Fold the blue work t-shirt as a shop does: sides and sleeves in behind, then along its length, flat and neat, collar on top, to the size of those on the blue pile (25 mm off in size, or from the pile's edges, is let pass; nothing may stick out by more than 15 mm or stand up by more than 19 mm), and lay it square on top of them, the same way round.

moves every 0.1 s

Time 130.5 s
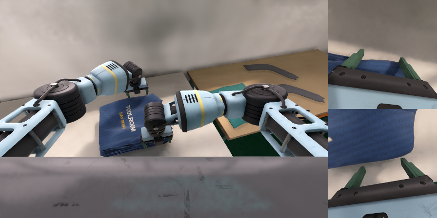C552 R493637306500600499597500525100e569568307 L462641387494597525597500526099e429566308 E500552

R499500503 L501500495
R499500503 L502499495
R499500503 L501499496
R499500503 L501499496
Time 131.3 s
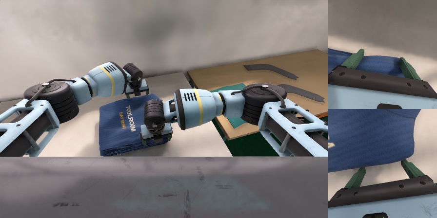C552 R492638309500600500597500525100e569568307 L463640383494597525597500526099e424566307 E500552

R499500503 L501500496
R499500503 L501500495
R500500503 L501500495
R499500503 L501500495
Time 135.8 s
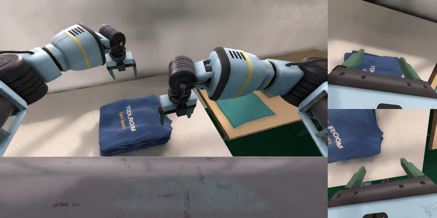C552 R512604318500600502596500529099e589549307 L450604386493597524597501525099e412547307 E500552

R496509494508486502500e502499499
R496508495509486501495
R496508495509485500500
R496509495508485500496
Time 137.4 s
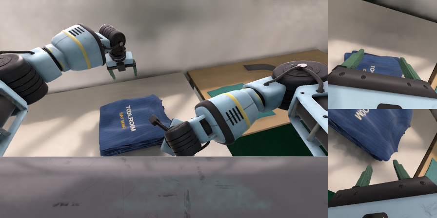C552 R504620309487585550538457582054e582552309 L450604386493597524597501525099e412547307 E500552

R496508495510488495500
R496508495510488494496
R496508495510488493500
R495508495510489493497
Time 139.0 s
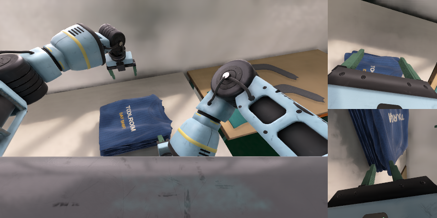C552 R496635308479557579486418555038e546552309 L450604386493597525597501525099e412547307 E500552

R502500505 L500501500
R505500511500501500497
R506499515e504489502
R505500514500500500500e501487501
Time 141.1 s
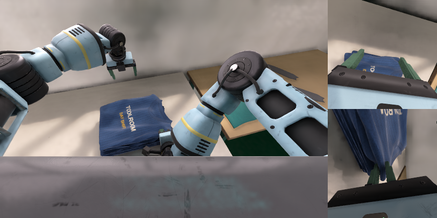C552 R498636319479557579486418556017e549547310 L450604387493597524597501525099e412547308 E500552

R500500500500500500491
R500501500500500500491
R500501500500500500504
hold
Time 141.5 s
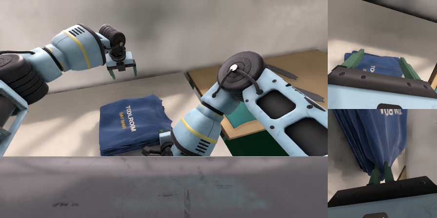C552 R498636319479557579486418556012e549547310 L450604387493597524597501525099e412547308 E500552

R500500500500500500494
hold
hold
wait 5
R499498501
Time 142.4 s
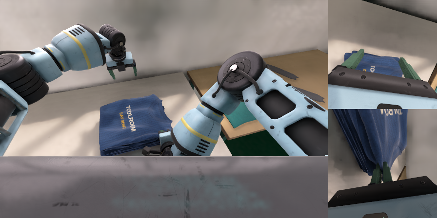C552 R498636319479557579486418556006e549547310 L450604387493597524597501525099e412547308 E500552

R499496502
R499495503
R499496503
R499497505
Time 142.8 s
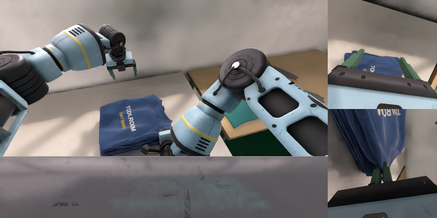C552 R497634320479557579486418556006e549546310 L450604387493597524597501525099e412547308 E500552

R498499506
R498500507
R498500506
R498500506
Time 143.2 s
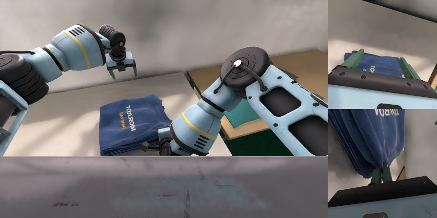C552 R496634323479557579486418556006e550545310 L450604387493597524597501525099e412547308 E500552

R498500506
R498500507
R498500507
R498501506
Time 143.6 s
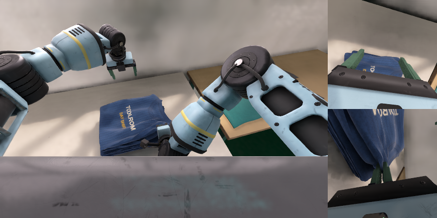C552 R495634326479557579486418556006e550545310 L450604387493597524597501525099e412547308 E500552

R498500506e497497500
R498500506
R498500506
R498500507
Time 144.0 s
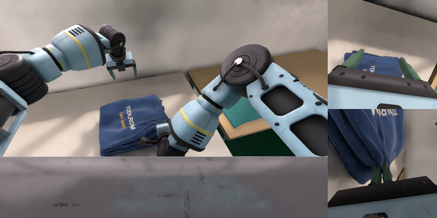C552 R494634328479557579486418556006e549544310 L450604386493597524597501525099e412547307 E500552

R498500506
R499500504
hold
hold
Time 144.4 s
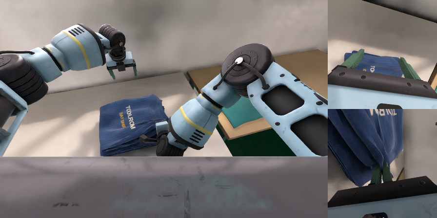C552 R494634330479557579486418556006e550543310 L450604386493597524597501525099e412547307 E500552

hold
R500501499500499500507
R500502497500499500516
R501502496
R501502496
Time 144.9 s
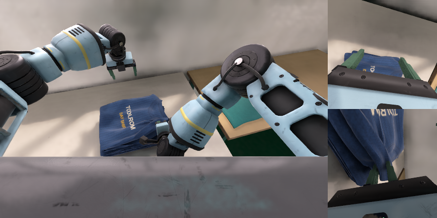C552 R494634329479557579485418556022e550544310 L450604386493597524597501525099e412547307 E500552

R502501494
R502500492
R503500491
R503500490500500500503
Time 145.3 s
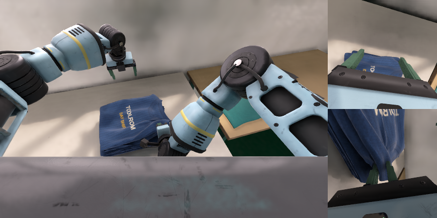C552 R495635326479557579485418555022e550545310 L450604386493597524597501525099e412547307 E500552

R503500490
R503500491
R503501491
R503501491
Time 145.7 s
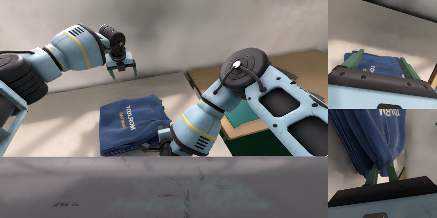C552 R496635322479557579485418555025e549546310 L450604386493597524597501525099e412547307 E500552

R502500490
R503499490500500499504e495500499
R504498488e496498499
R505496487499500500504e499498500
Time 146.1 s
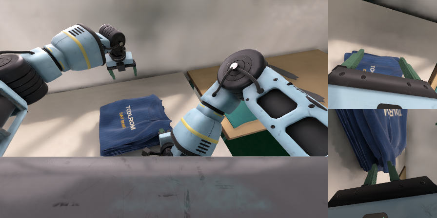C552 R498634317479558579484418556029e548546310 L450604386493597524597501526099e412547307 E500552

R506496486498500500500
R506496486497500499503
R506495486
R506496487498500499500
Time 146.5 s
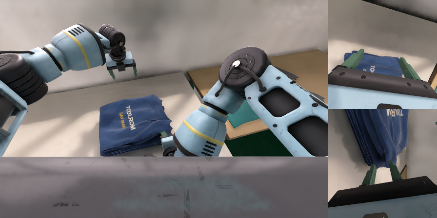C552 R500632311479560577484420558036e549545310 L450604386493597524597501525099e412547307 E500552

R504498492
hold
hold
R498497503495505504503
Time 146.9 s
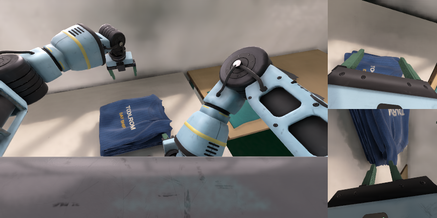C552 R501631309480561576484421559036e549545310 L450604386493597524597501525099e412547307 E500552

R496493505490509508507
R495491507488511509500
R495492507488511509503
R494492507489510508500
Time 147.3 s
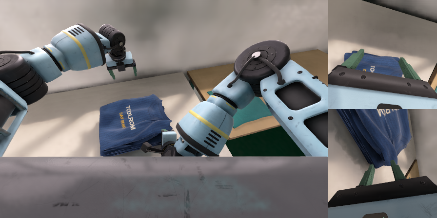C552 R500629311482570569500429571046e558542311 L450604386493597524597501525099e412547307 E500552

R494492506489510508504
R495492506489511507500e514493500
R495492506489512507503e512493500
R495491506489512507500
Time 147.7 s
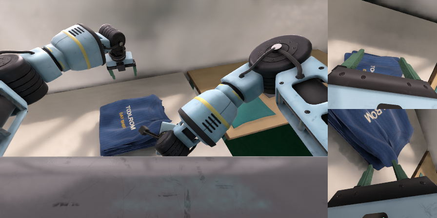C552 R497625314485580559522445580053e564540311 L450604386493597524597501525099e412547307 E500552

R495492506489512506503
R495492507490512505500
R495492507490512505504
R495492506490513505500
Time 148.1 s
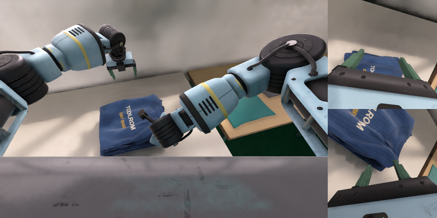C552 R495622317488586549539459582060e568539311 L450604386493597524597501525099e412547307 E500552

R495492506490513505500
R495496506490513504500
R495501507490513504503
R495503507490514503500e498505500
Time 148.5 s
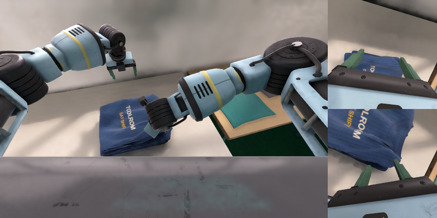C552 R493619319490592538557474578063e569541311 L450604386493597524597501525099e412547307 E500552

R495502507491514503500e496504500
R494502506491514503500
R495503506491514502500
R495502507491514501500
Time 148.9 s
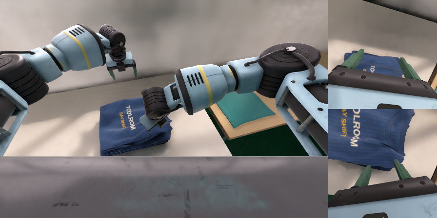C552 R491621323494597524576489565063e568544311 L450604386493597524597501525099e412547308 E500552

R495502507492514501504
R495503507492515501500
R495503507492515501500
R495502507492514500500
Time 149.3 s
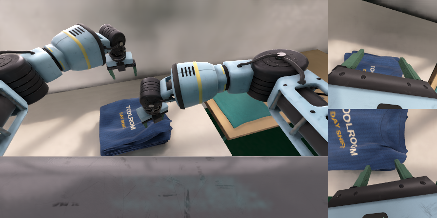C552 R488622326496599513588497547067e565547311 L450604386493597524597501525099e412547308 E500552

R495502507492514499503
R494502507492515499500
R495504506492514499500
R497508504495508499500
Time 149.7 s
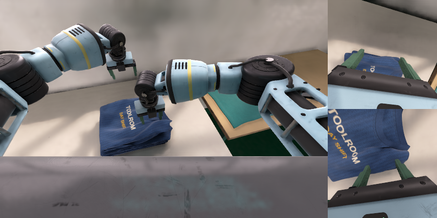C552 R486623328500600501596500527070e560550311 L450604386493597524597501525099e412547308 E500552

R499513502
R500515500
R500515500
R500515500
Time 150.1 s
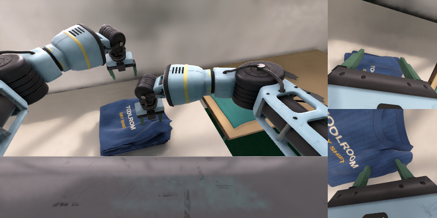C552 R486628329500600499597500525070e558554311 L450604386493597524597501525099e412547308 E500552

R500516500
R500515500
R501514500500501500500
R501509497
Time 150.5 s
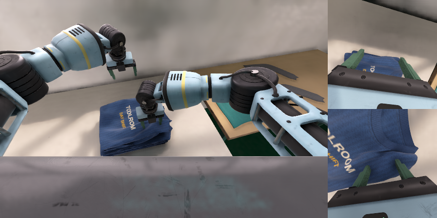C552 R486635329500600499597500525070e557558310 L450604386493597524597501525099e412547308 E500552

R502504495
R502500494
R502500494
R502500494
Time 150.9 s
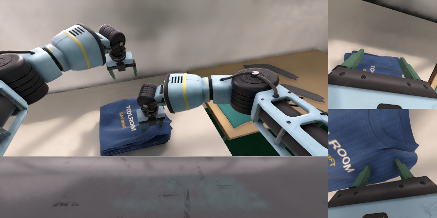C552 R487636327500600500597500525070e558558310 L450604387493597524597501525099e412547308 E500552

R502501493
R502501494
R502500494
R502500494
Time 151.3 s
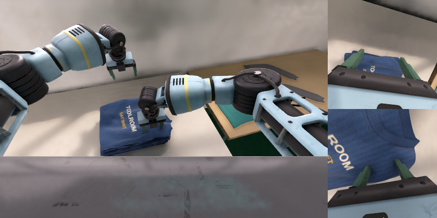C552 R487636324500600500597500525070e560558310 L450604386493597524597501525099e412547308 E500552

R502500493
R502501493
R502501494
R502501494
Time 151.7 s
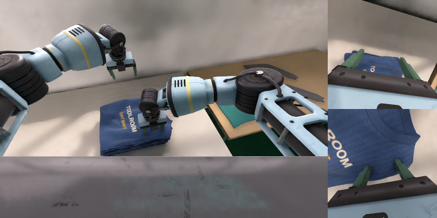C552 R488637321500600500597500525070e561558310 L450604386493597524597501525099e412547308 E500552

R502501494
R501500496
hold
hold
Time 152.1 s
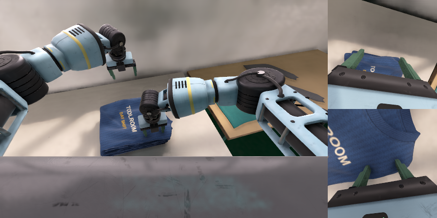C552 R489637319500600500597500525070e562558310 L450604386493597524597501525099e412547308 E500552

hold
hold
R500494500500499500500
R500487500
R500484500e502487502
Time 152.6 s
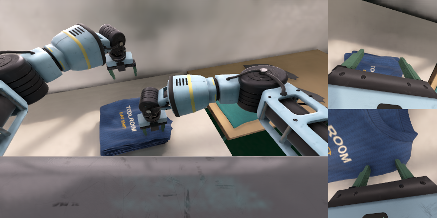C552 R489633319500600500597500525070e562556310 L450604386493597524597501525099e412547308 E500552

R500485500
R500485500
R502484500
R511481499
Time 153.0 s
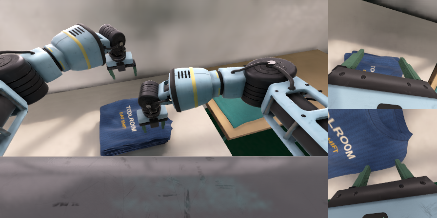C552 R490626319500600500597500526070e563551311 L450604386493597524597501525099e412547307 E500552

R522479498
R526477498
R526477498
R526477498500500500500
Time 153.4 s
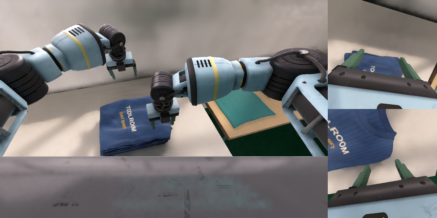C552 R501616318500600500597500525070e574545311 L450604386493597524597501525099e412547307 E500552

R527478497
R526477497
R526477498
R526477498
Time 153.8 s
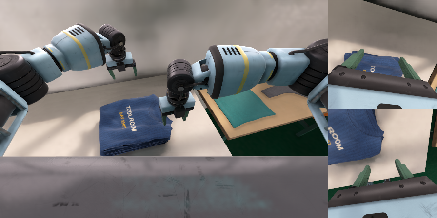C552 R512606318500600500597500525070e587539308 L450604386493597524597501525099e412547308 E500552

R524479498
R515487499
R506496500
hold
